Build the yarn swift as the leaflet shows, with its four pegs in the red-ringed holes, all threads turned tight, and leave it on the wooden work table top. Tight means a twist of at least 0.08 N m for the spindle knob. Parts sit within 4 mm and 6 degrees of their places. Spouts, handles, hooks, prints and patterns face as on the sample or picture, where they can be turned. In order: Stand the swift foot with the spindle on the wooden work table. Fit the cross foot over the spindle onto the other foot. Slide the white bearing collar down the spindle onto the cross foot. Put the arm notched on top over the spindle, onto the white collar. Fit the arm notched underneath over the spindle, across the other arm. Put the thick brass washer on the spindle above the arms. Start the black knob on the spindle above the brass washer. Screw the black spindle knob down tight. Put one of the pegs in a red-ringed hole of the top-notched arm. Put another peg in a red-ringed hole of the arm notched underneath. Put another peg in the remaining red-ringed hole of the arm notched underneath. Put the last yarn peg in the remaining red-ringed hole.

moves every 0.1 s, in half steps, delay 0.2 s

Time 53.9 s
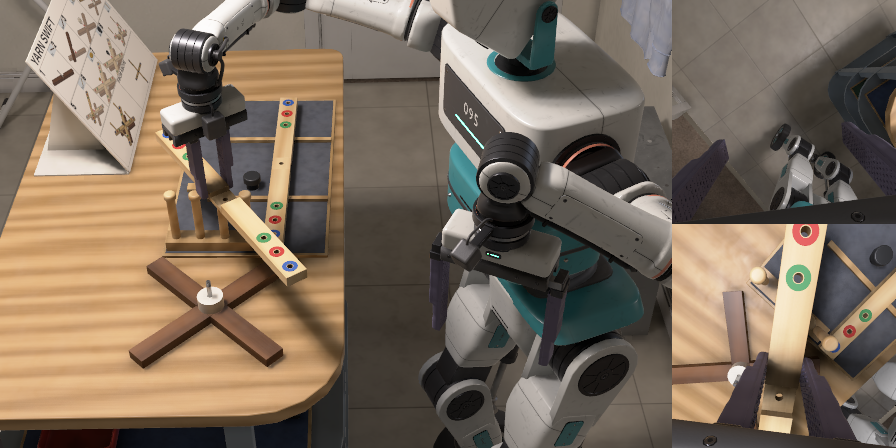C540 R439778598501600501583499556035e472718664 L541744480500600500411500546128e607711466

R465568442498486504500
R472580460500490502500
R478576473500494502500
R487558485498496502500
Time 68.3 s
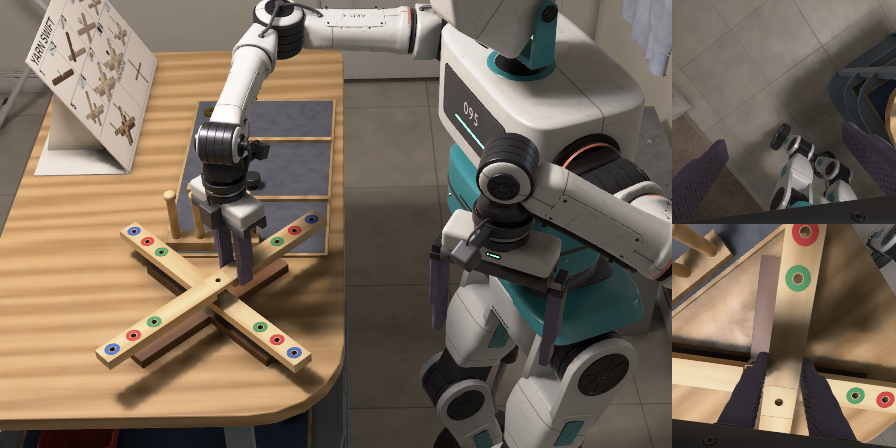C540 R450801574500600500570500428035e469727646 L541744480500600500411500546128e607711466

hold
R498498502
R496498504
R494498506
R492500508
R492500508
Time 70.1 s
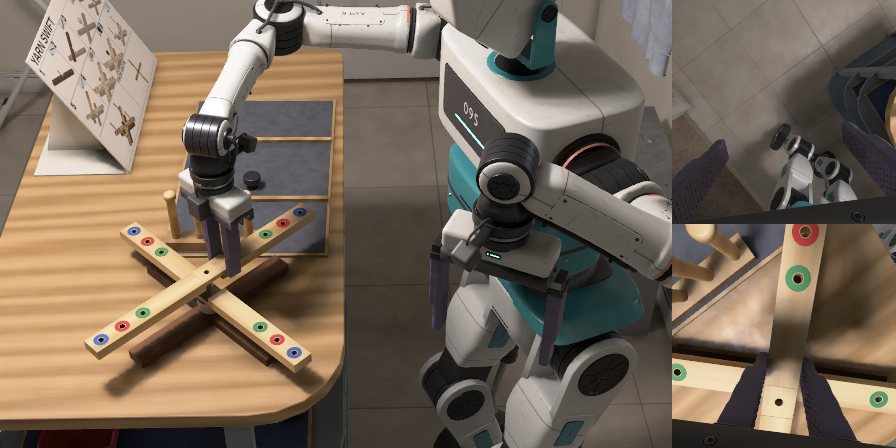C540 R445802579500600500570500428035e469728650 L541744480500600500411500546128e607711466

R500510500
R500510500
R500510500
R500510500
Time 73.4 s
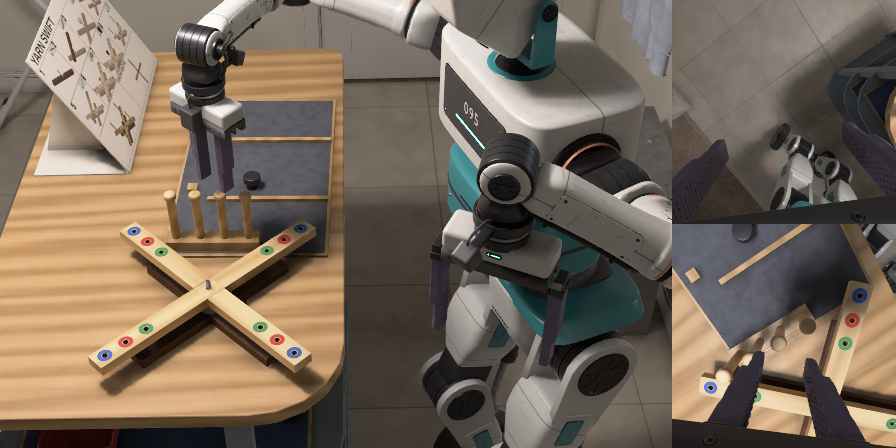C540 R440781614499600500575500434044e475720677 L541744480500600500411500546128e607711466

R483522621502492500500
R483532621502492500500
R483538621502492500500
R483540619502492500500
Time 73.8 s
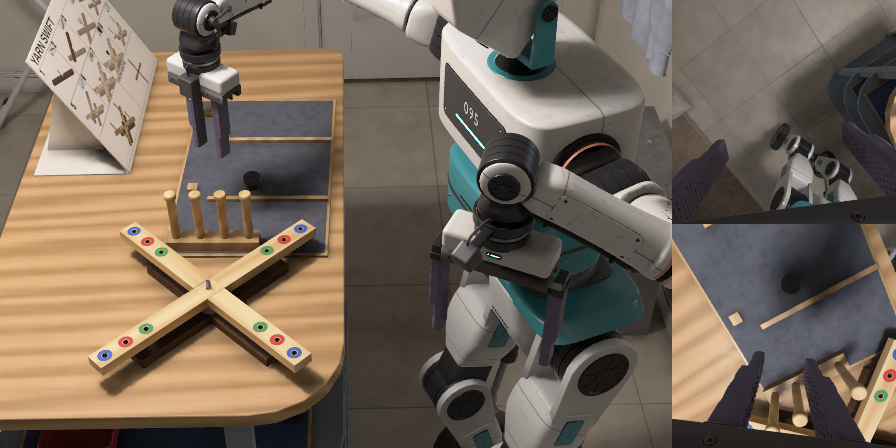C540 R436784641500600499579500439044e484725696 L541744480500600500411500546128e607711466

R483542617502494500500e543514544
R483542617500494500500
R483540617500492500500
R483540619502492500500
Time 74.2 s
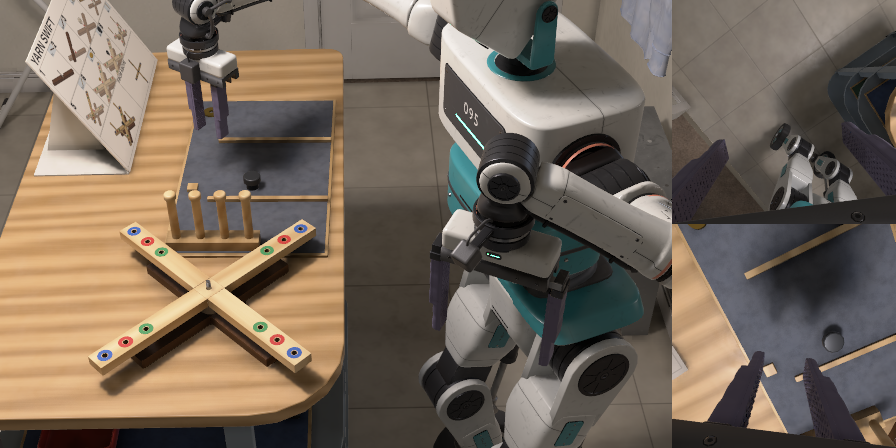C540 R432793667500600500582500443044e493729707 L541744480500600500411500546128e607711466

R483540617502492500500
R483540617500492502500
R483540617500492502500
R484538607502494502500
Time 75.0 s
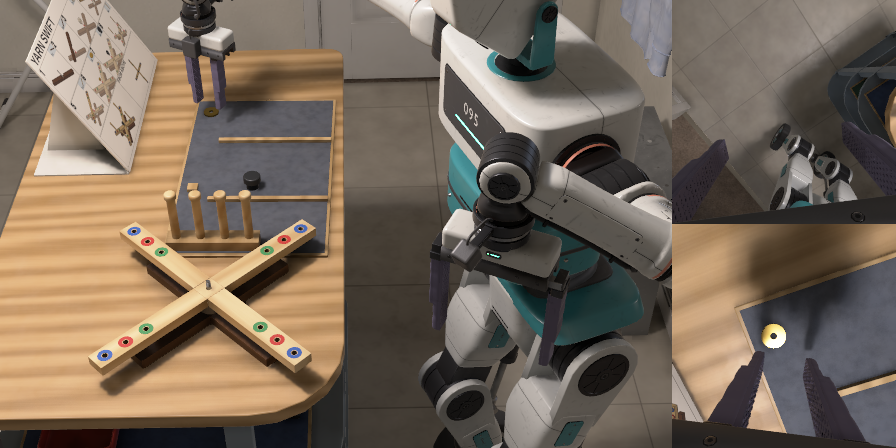C540 R425810715501600499588499453044e500735713 L541744480500600500411500546128e607711466

R497504512
hold
hold
R500500500
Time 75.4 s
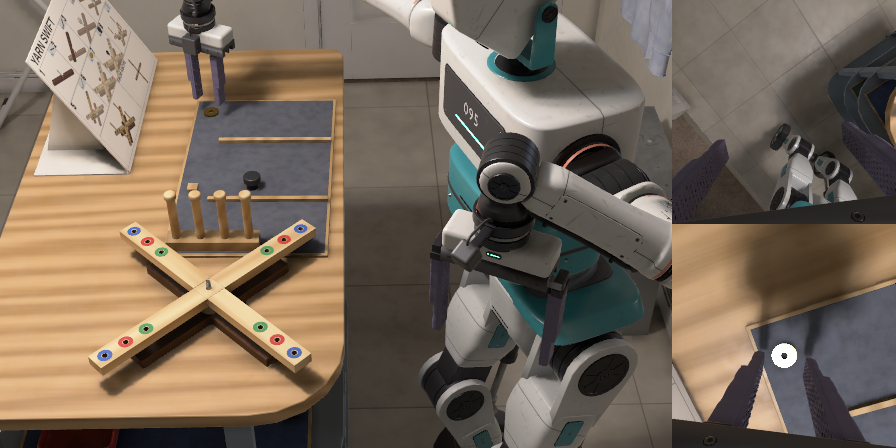C540 R424811720500600500588500453044e498736712 L541744480500600500411500546128e607711466

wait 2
R500508500
R502516500
R502526500
R502532500
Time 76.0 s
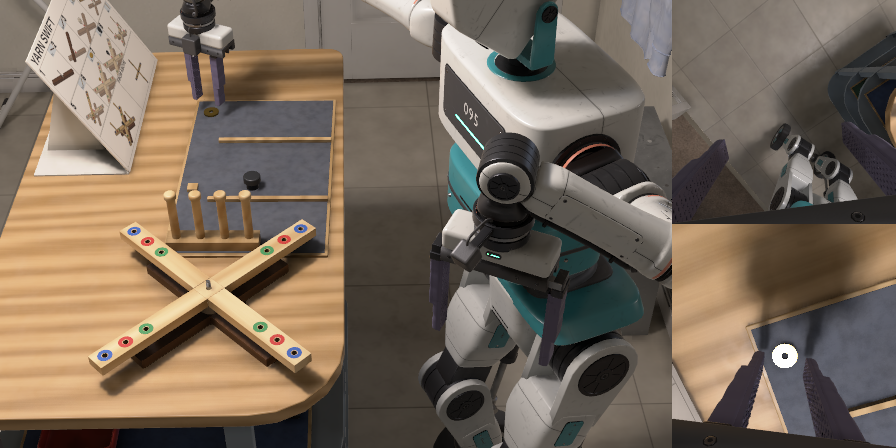C540 R424812720500600500588500453044e498736712 L541744480500600500411500546128e607711466

R500530500
R500520500
R500510500
hold
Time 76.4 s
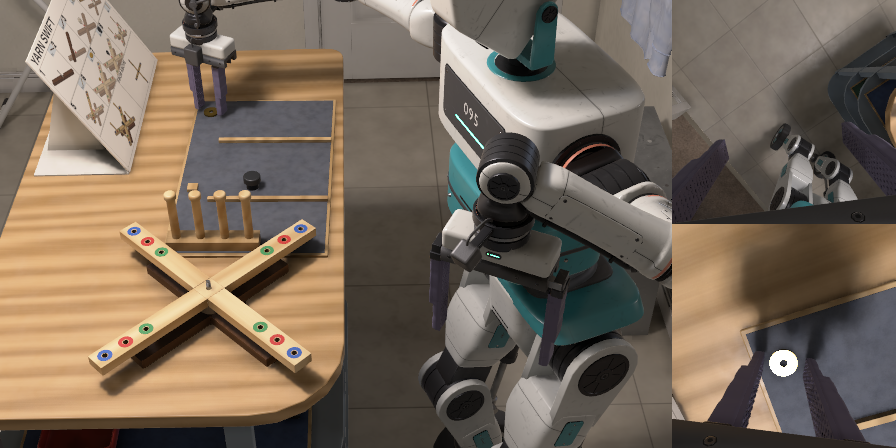C540 R424818720500600500588500453044e498737712 L541744480500600500411500546128e607711466

hold
R500500500500500500482
hold
hold
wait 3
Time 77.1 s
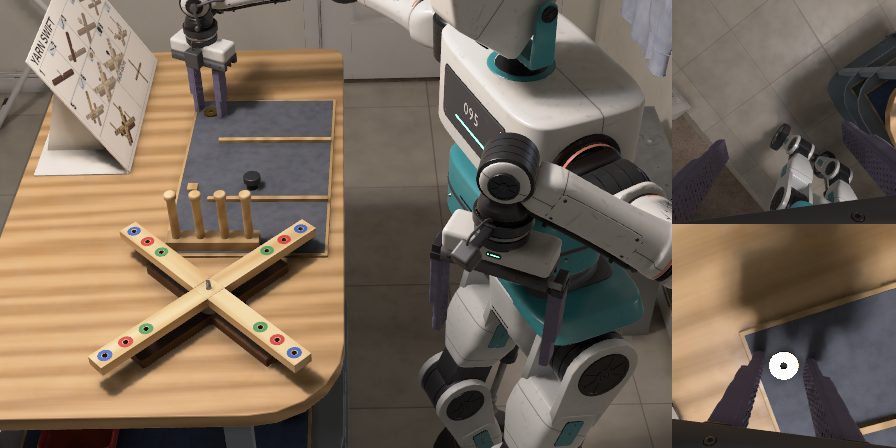C540 R424819720500600500588500453044e498738712 L541744480500600500411500546128e607711466

hold
R500500500500500500494
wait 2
R500486500e500490502
R500472496500498500500e504488504
R501454480e509486510
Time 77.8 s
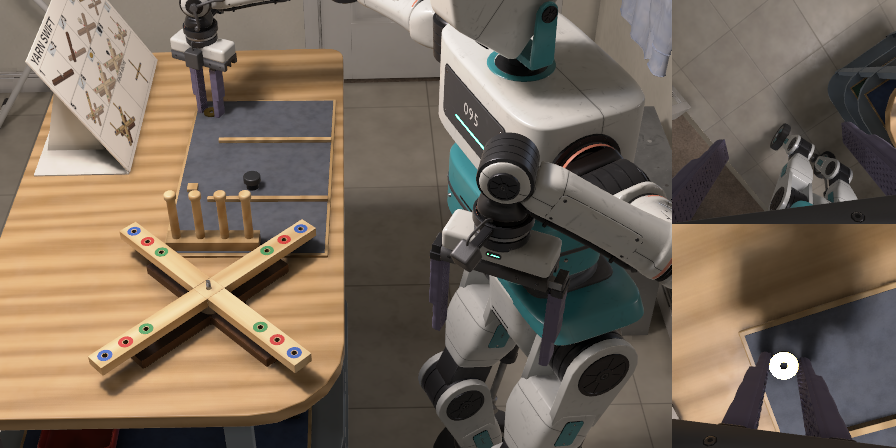C540 R425819720500600500588500453031e498738712 L541744480500600500411500546128e607711466

R504442462500496500500e512486507
R506444432500492500500e510486507
R509456403500490500500
R510462387500488498500
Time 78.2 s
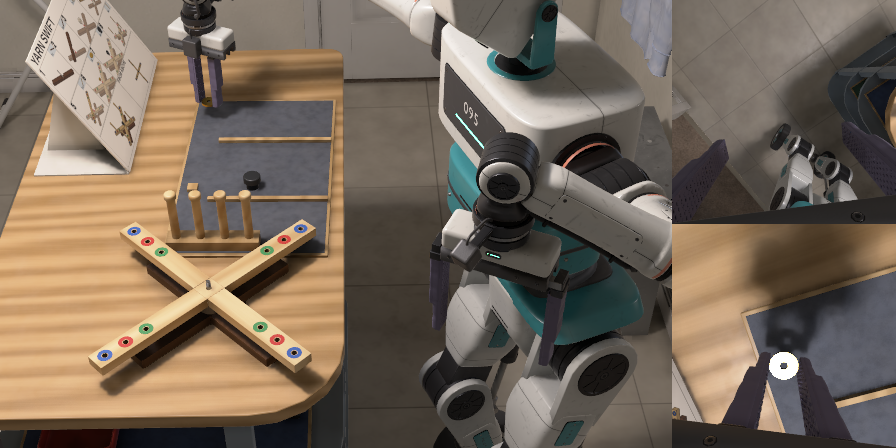C540 R425808714500600500590501456031e500735713 L541744480500600500411500546128e607711466

R511462383498488498500
R511462379498488498500
R511462379498486500500
R511464379498486500500e468482472
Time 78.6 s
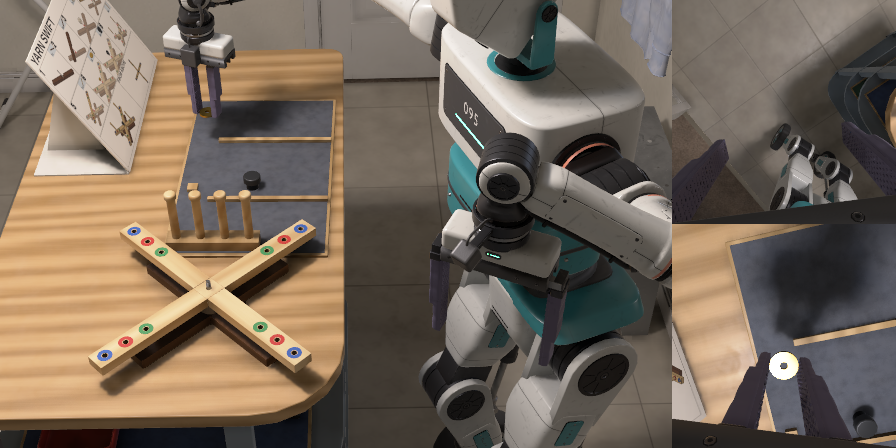C540 R427800689500600501593501464031e499733713 L541744480500600500411500546128e607711466

R511462381498488498500e462478464
R511462381500488498500e457478456
R511464381500488500500e457480452
R511464381500488500500e457476444
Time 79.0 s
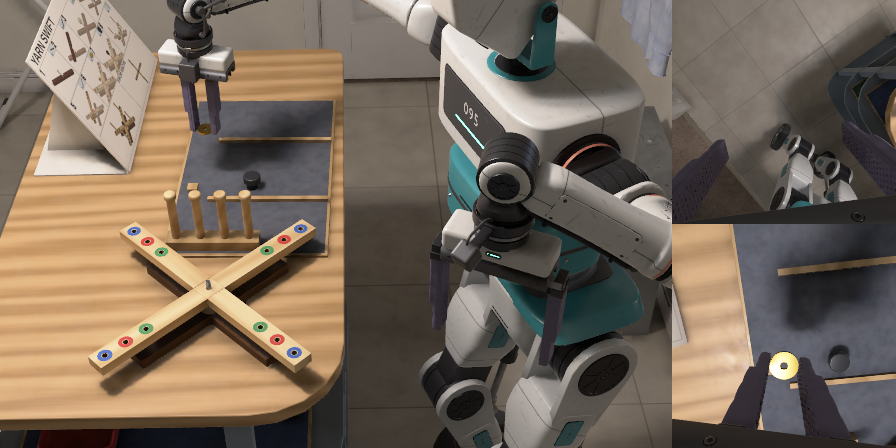C540 R430791663500600500596500473031e493729707 L541744480500600500411500546128e607711466

R511464379498486500500
R509466379498486500500
R509472379498488500500
R511486377500488500500
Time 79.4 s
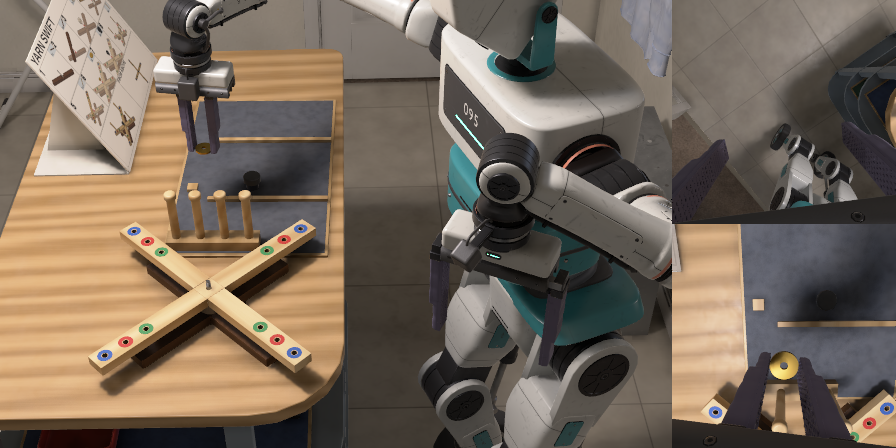C540 R432783636500600500599500483031e483724694 L541744480500600500411500546128e607711466

R511498375500486500500
R511510377498486500500
R509526383498488500500
R508550395498488500500e481512417
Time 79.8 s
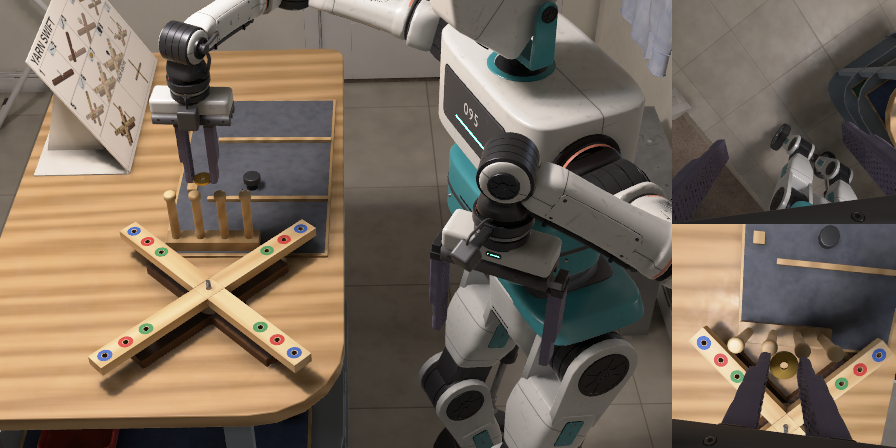C540 R435781609500600501600500493031e474721675 L541744480500600500411500546128e607711466

R509570407498490502500
R508570423498492502500
R505558440498494500500
R502540460498496500500
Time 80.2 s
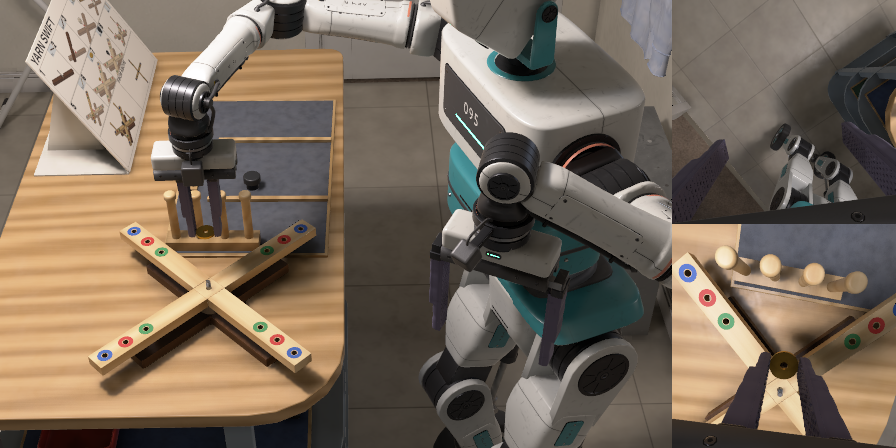C540 R437793587500600501600500501031e469724656 L541744480500600500411500546128e607711466

R501524478
R499512488500498502500
R502506494
hold
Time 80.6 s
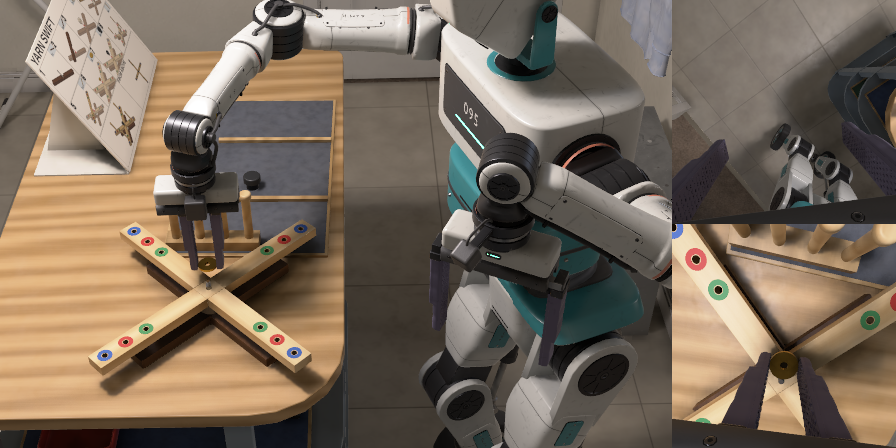C540 R437800579500600500600500504031e469729648 L541744480500600500411500546128e607711466

R500502500
hold
hold
hold
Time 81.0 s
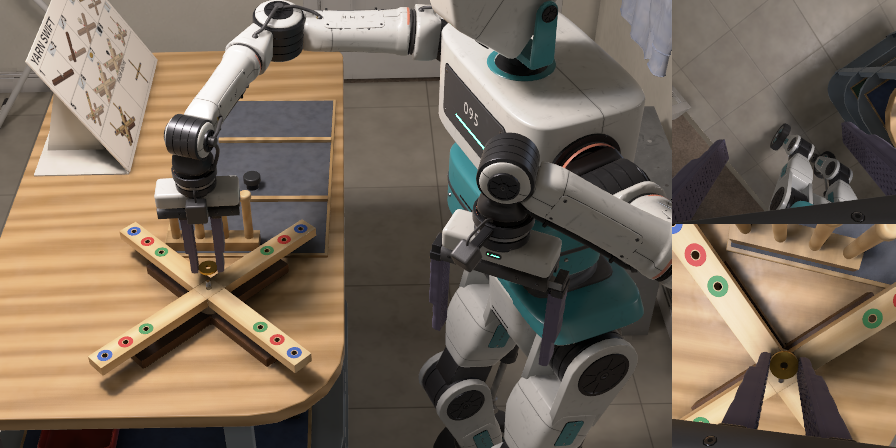C540 R438801578500600500600500504031e469729647 L541744480500600500411500546128e607711466

R500498498
R500498494
R502500492
R501500490
R499500490
R499500490
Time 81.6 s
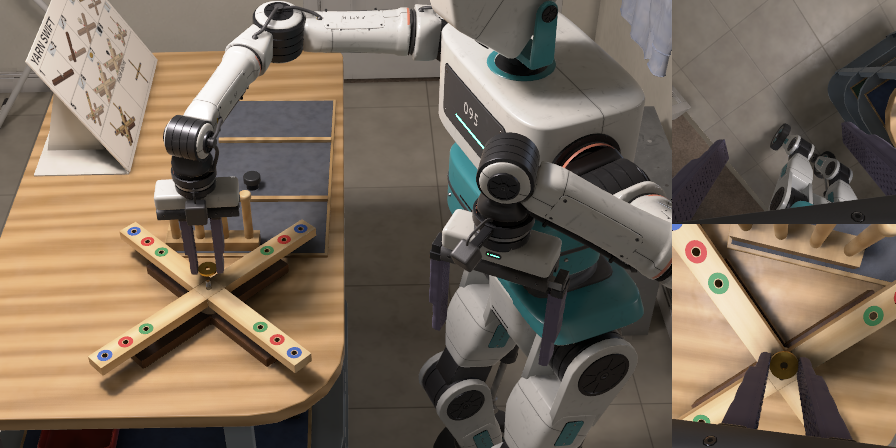C540 R438801577500600500600500504031e469729646 L541744480500600500411500546128e607711466

R501500488
R501500488
R499500490
R499500490
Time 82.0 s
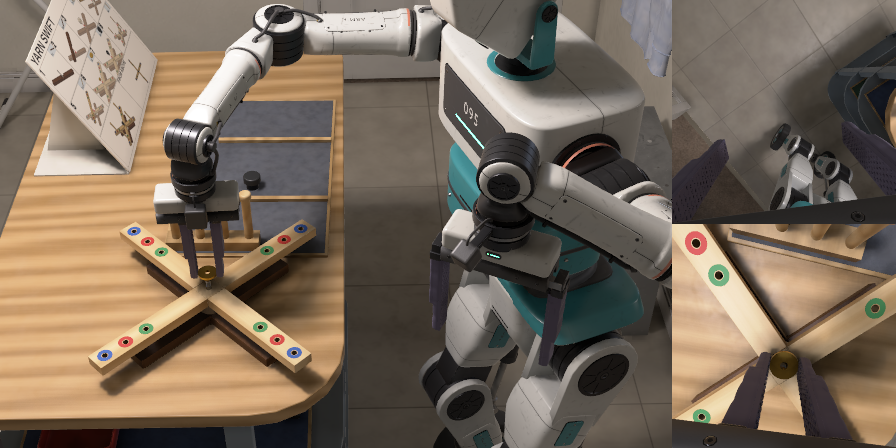C540 R438801575500600500600500504031e469729643 L541744480500600500411500546128e607711466

R500502492
R500508496
R500510498
R500510500
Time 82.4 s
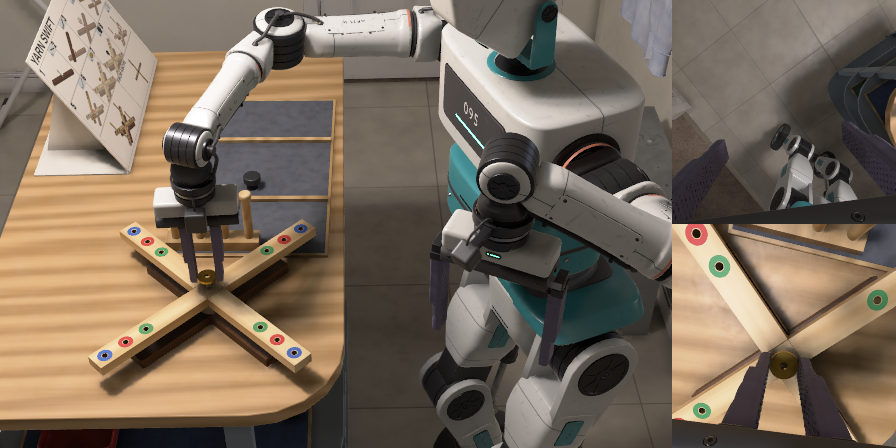C540 R438801573500600500600500504031e469729641 L541744480500600500411500546128e607711466

R500510500
R500510500
R500510500
R500512500
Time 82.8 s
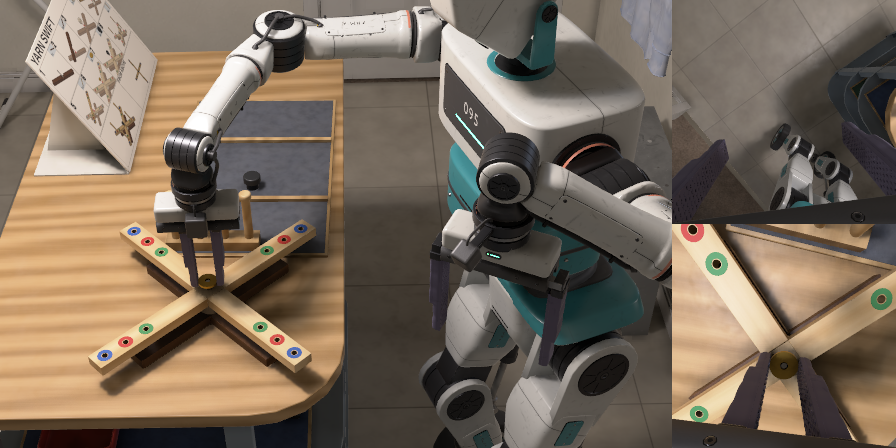C540 R438804573500600500600500504031e469731641 L541744480500600500411500546128e607711466

R500512500
R500510500
hold
R500502500
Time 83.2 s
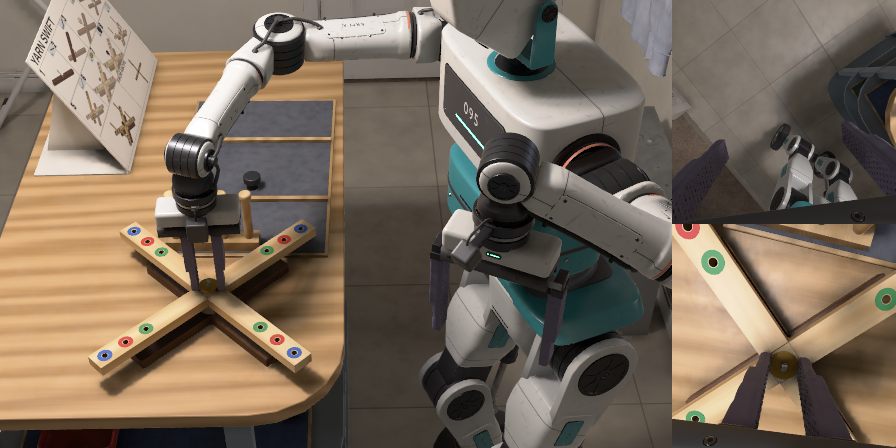C540 R438806573500600500600500504031e469732641 L541744480500600500411500546128e607711466

hold
hold
R500500500500500500513
hold
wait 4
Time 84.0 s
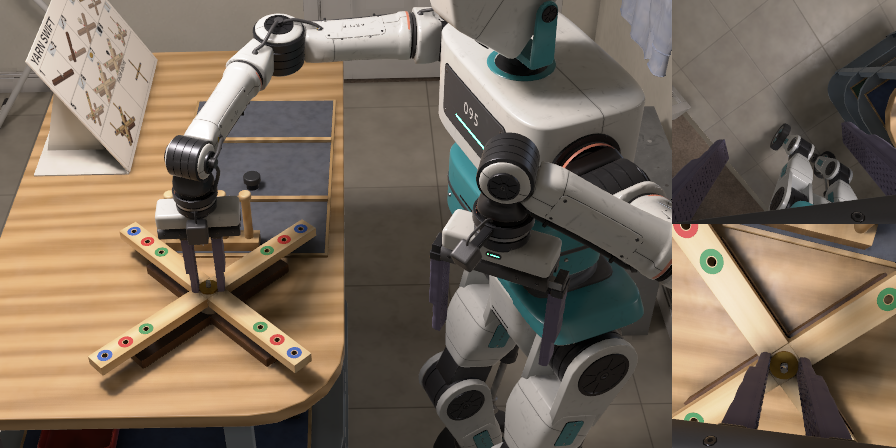C540 R438807573500600500600500504039e469732640 L541744480500600500411500546128e607711466

R500494500
R500480500
R501458510500498500500
R503436524500496500500
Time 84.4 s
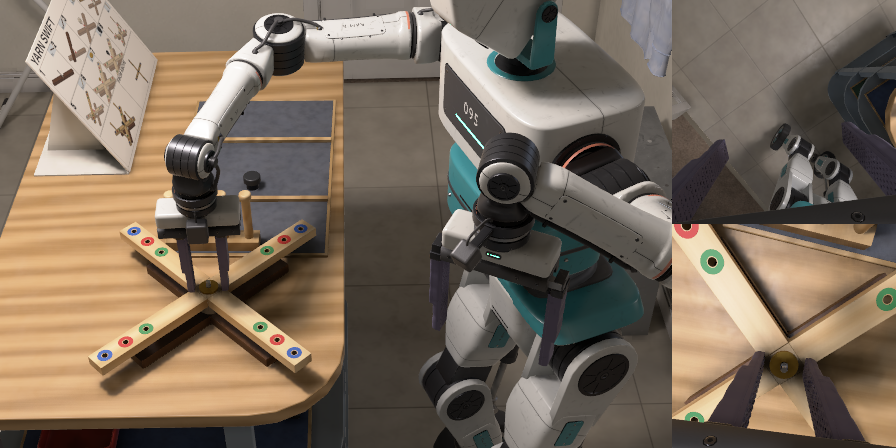C540 R438806573500600500600500504044e469732641 L541744480500600500411500546128e607711466

R507426550500492500500
R512428577500486498500
R516434599500482498500
R516442611500480498500
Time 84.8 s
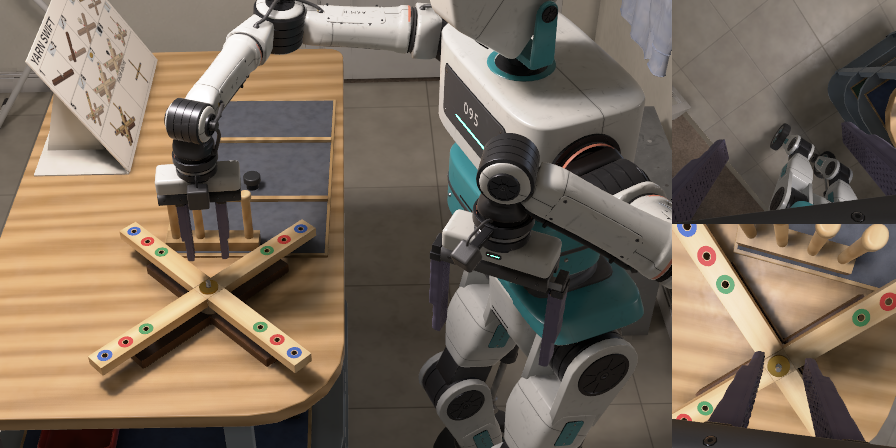C540 R439792581499600500600501509044e469726647 L541744480500600500411500546128e607711466

R519458617500478498500
R519478621502478500500e532494608
R519496625502478500500e540502608
R519504625502478498500
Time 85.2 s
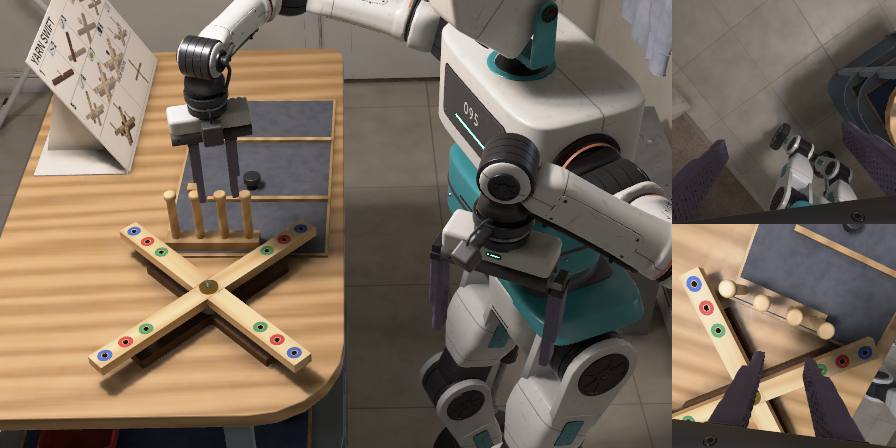C540 R443781605499600499597501524044e472721671 L541744480500600500411500546128e607711466

R517522619502478498500
R516548605502480498500
R515570593502484498500
R513584587502486498500
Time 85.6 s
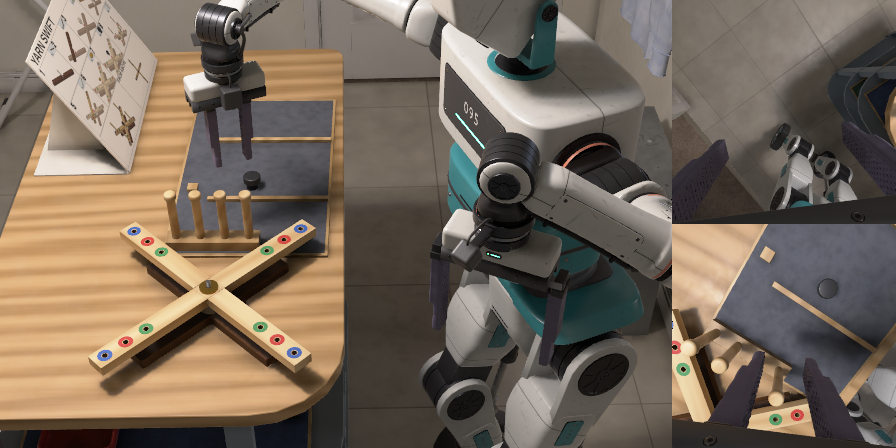C540 R446784631499600499592501540044e482724694 L541744480500600500411500546128e607711466

R512586577502486500500
R510574566500488500500
R507554550500492500500
R506536532500494500500
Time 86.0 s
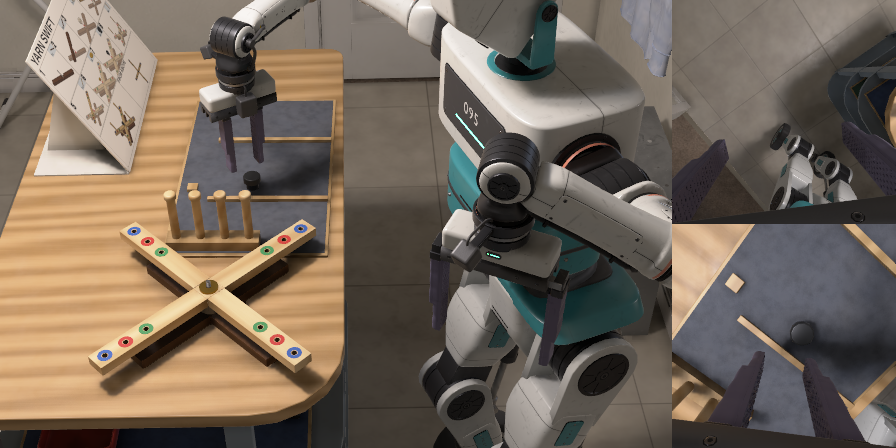C540 R449802649500600500586500550044e494732708 L541744480500600500411500546128e607711466

R503520518
R501510510
R500504504502500500500
hold
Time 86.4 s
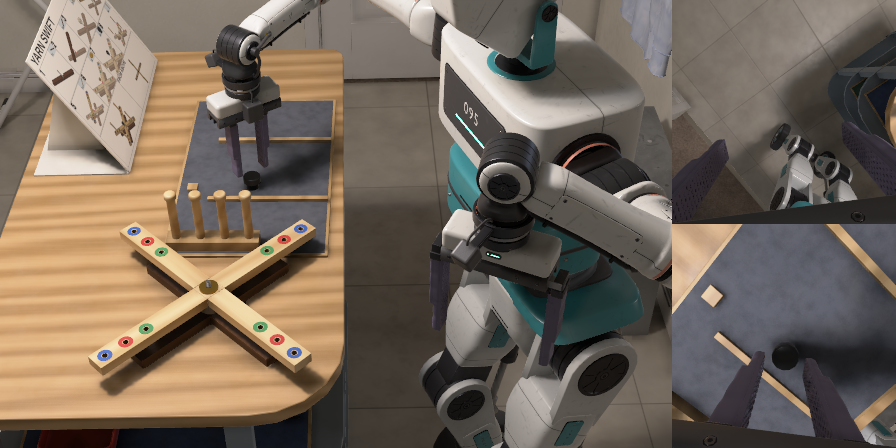C540 R450809656500600499585500553044e499734713 L541744480500600500411500546128e607711466

hold
R500508500
R500516500
R500528500
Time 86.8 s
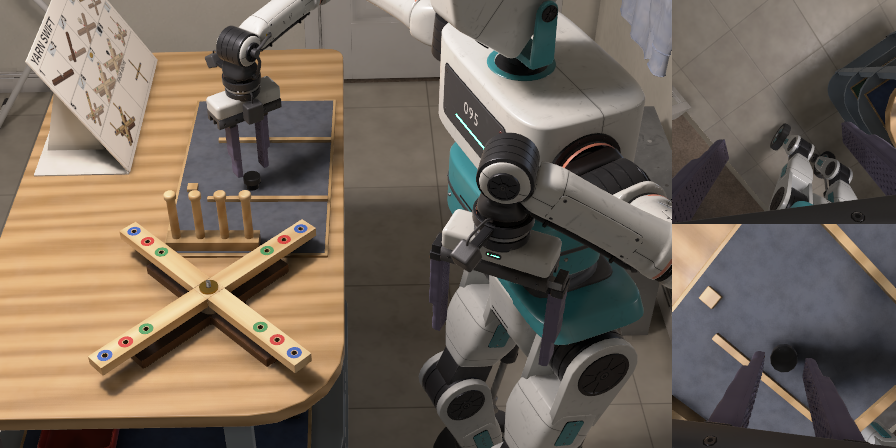C540 R450809656500600500584500554044e499735713 L541744480500600500411500546128e607711466

R500534500
R500528500
R500518500
R500510500
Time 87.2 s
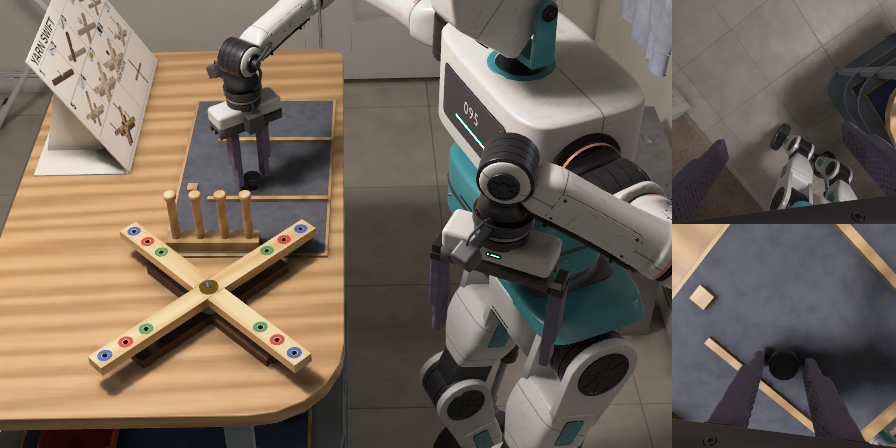C540 R450815656500600500584500554044e498736712 L541744480500600500411500546128e607711466

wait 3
R500500500500500500460
R500500500500500500460
R500500500500500500460
hold
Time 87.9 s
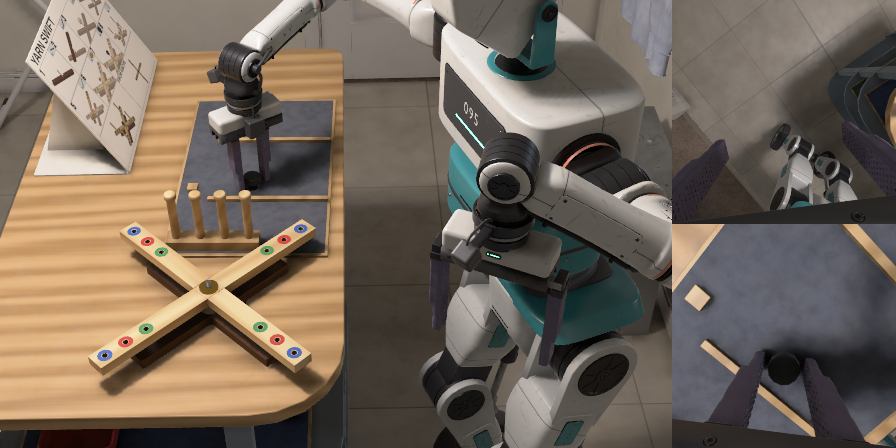C540 R450817656500600500584500554044e498736712 L541744480500600500411500546128e607711466

R500500500500500500467
hold
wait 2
R500486500
R500468496500498500500
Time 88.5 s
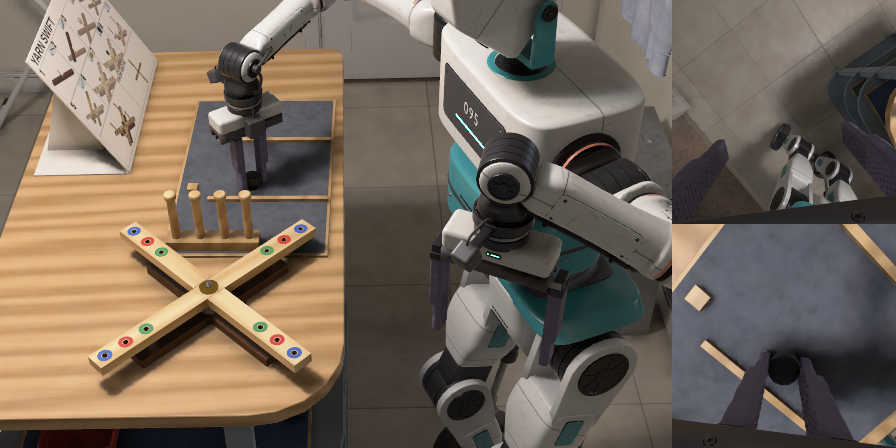C540 R450817656500600500584500554032e498736712 L541744480500600500411500546128e607711466

R497444486500494500500
R492422470500490500500e485476485
R489410447500482500500
R484408427500474498500
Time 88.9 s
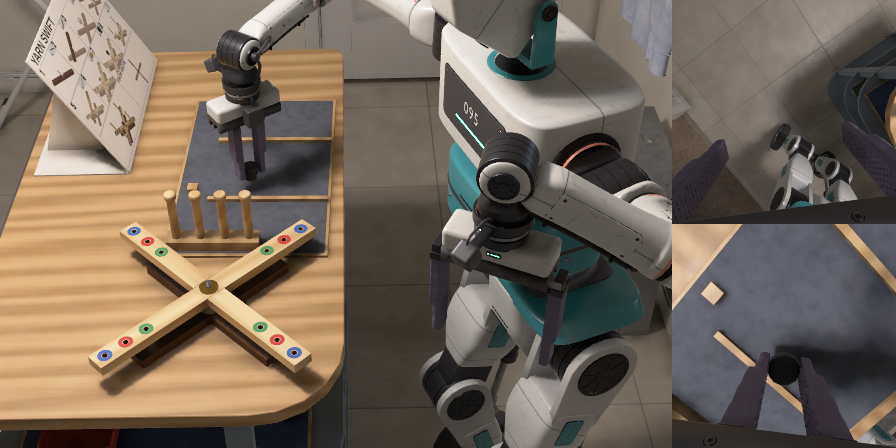C540 R450808654500600500583500556032e498735712 L541744480500600500411500546128e607711466

R481410415500470498500
R479414411500468500500
R479428405500464502500
R476448395500462500500
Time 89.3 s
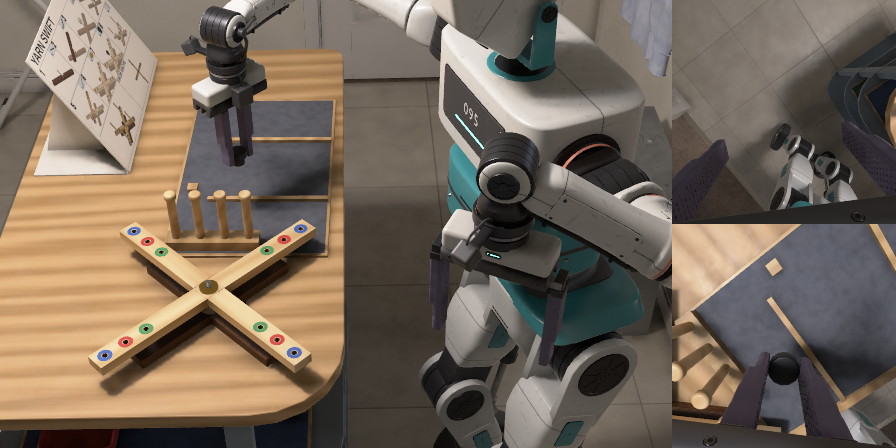C540 R446788638500600500570500571032e488728702 L541744480500600500411500546128e607711466

R473472385500460500500e450472401
R473494379498458500500
R473512379498456502500
R473530381498458502500
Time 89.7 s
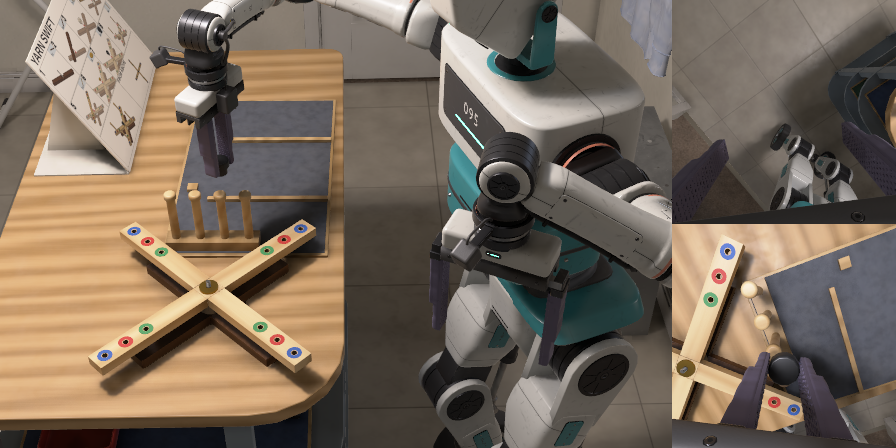C540 R441778614501600501546499589032e476721682 L541744480500600500411500546128e607711466

R474550389498460502500
R474566399498464502500
R479568411498468502500
R482562425498472502500
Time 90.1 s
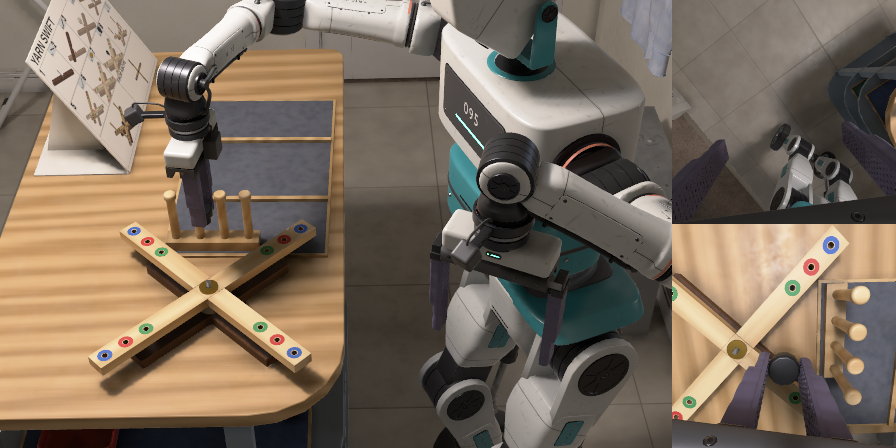C540 R436786589501600500516499599032e470723658 L541744480500600500411500546128e607711466

R485546447500480502500
R488530467500488502500
R493516482498494502500
R498508492
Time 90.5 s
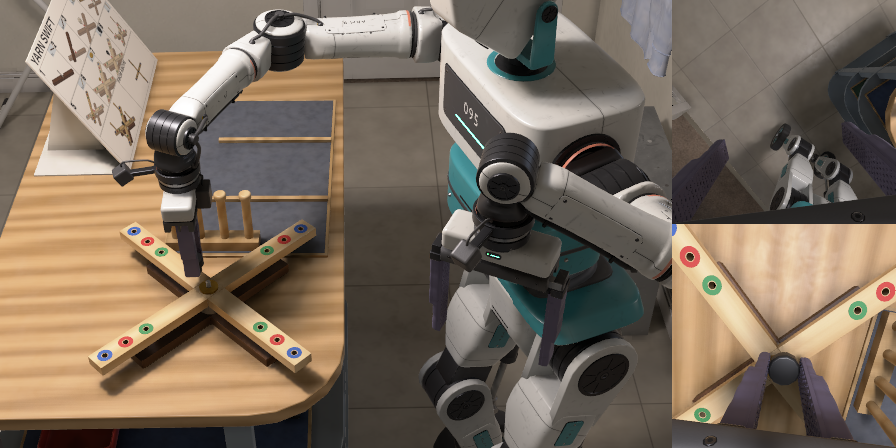C540 R432797574501600501498499600032e469730640 L541744480500600500411500546128e607711466

hold
hold
hold
hold
hold
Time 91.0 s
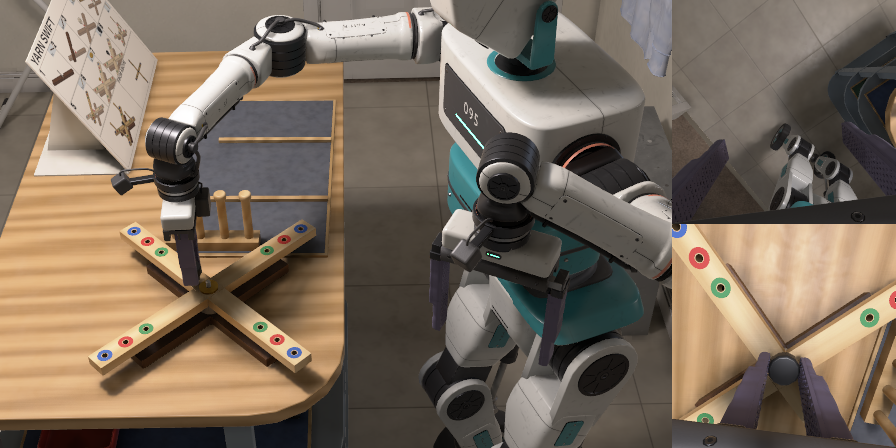C540 R432799572500600500496500600032e470731637 L541744480500600500411500546128e607711466

R502500500
R506500502
R508500502
R510500501
R510500501
R510500499
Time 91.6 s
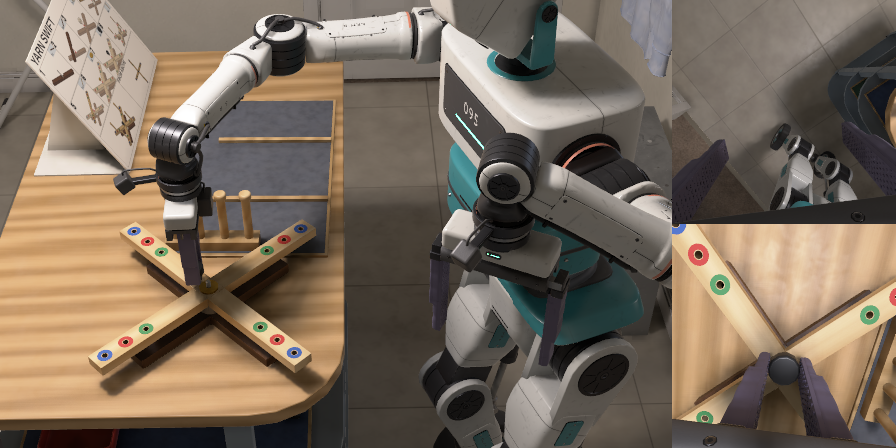C540 R433799572500600500496500600032e470731638 L541744480500600500411500546128e607711466

R510500499
R512500501
R510500501
R510500499
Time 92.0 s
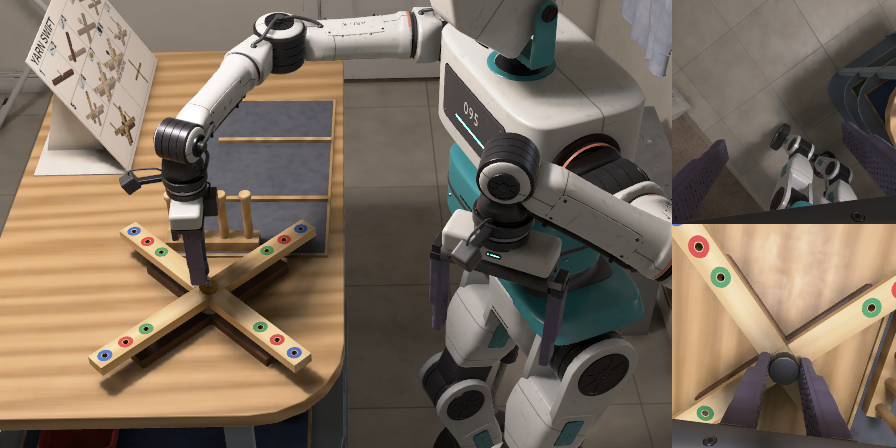C540 R435799572500600500496500600032e469731640 L541744480500600500411500546128e607711466

R510502499
R506506502
R502510502
R500512500
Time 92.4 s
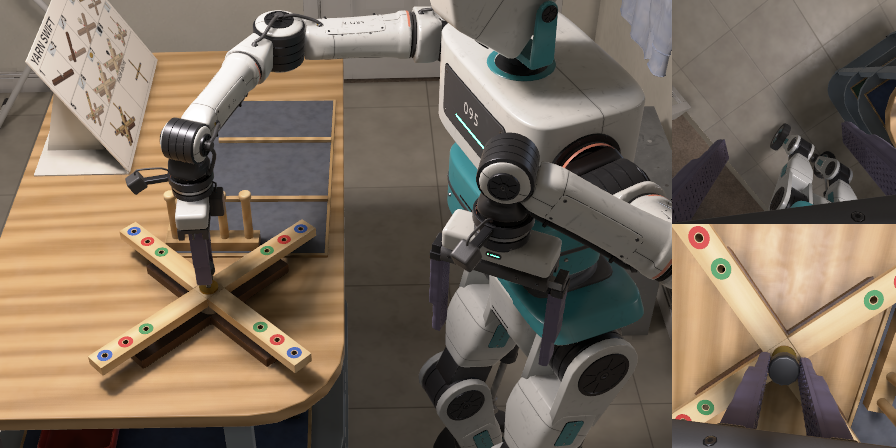C540 R437799572500600500496500600032e469731641 L541744480500600500411500546128e607711466

R500510500
R500510500
hold
R500502500
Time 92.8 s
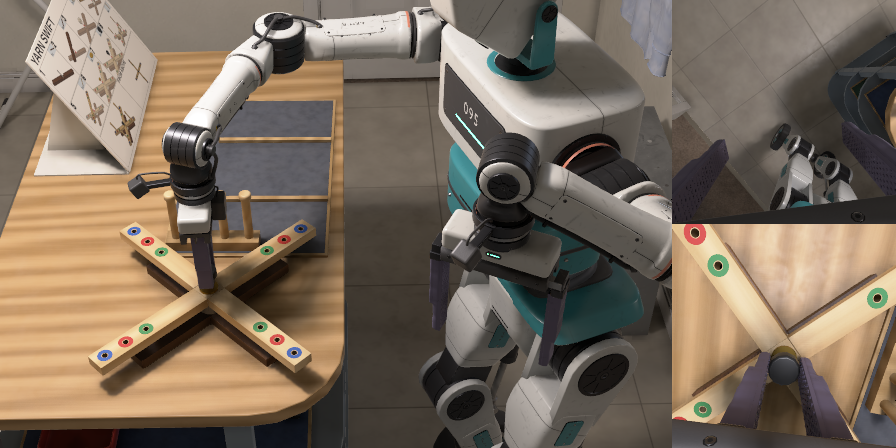C540 R438801573500600500496500600032e469732641 L541744480500600500411500546128e607711466

hold
hold
R500502500500548500500
R500502500500598500500
R500502500500618500500e500494498
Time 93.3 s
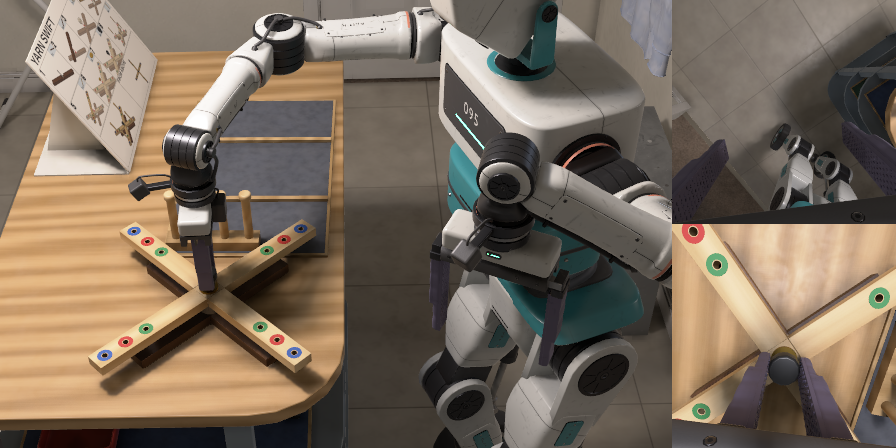C540 R438802573500600500496500600032e469732641 L541744480500600500411500546128e607711466

R500502500500618500500
R500502500500618500500
R500502500500620500500
R500502500500620500500
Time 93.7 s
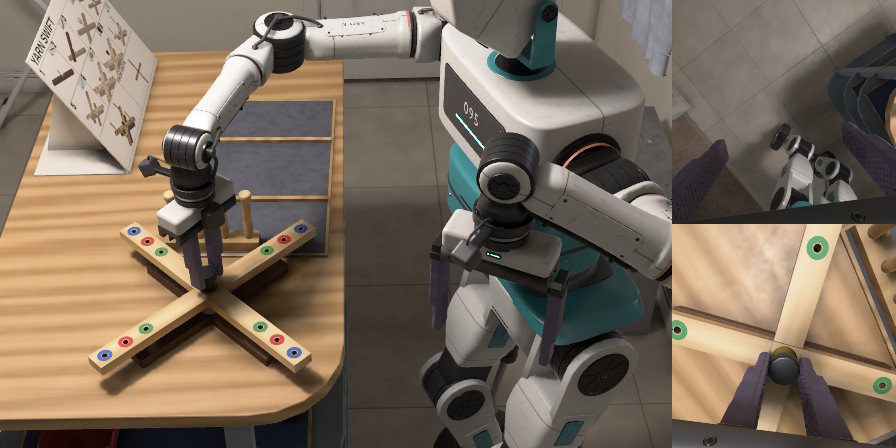C540 R438802573500600500570500572032e469731641 L541744480500600500411500546128e607711466

R500502500500618500500
R500502500500618500500e500492498
R500502500500618500500
R500502500500618500500
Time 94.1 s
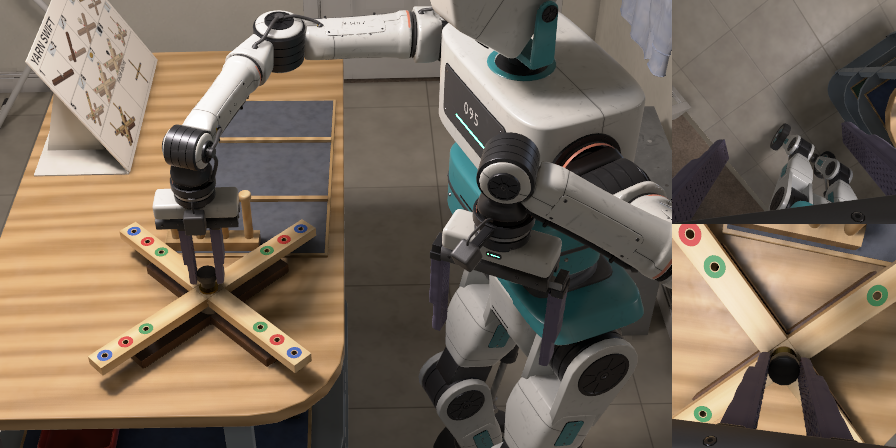C540 R438802573500600500599500490032e469731641 L541744480500600500411500546128e607711466

R500502500500620500500
R500502500500620500500
R500502500500618500500
R500502500500618500500
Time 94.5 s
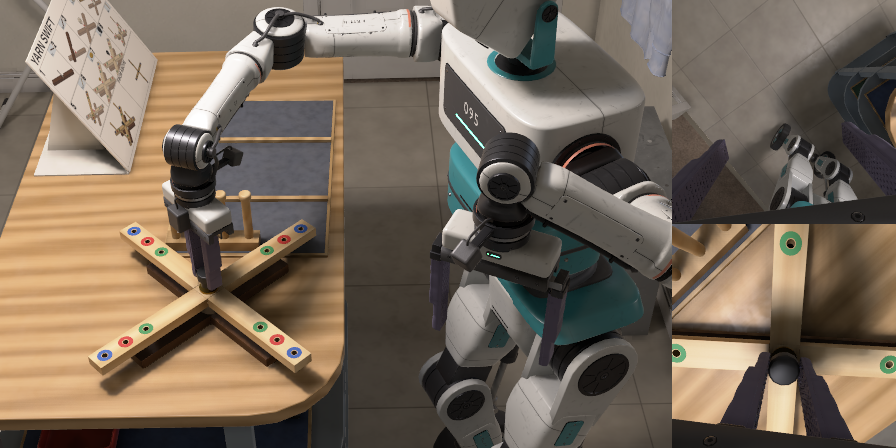C540 R438802573500600500554500416032e469729641 L541744480500600500411500546128e607711466

R500502500500620500500
R500502500500620500500e502488498
R500502500500618500500
R500502500500618500500
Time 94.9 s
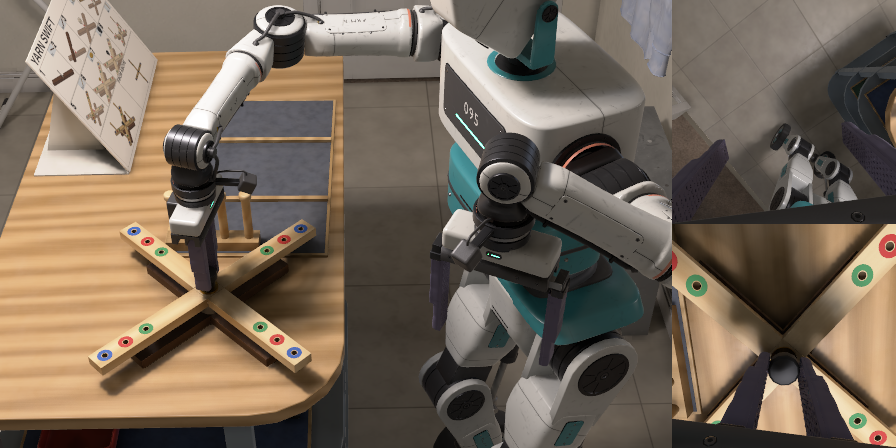C540 R438802573500600500468500405032e469728641 L541744480500600500411500546128e607711466

R500502500500610500500
R500502500500570500500
hold
hold
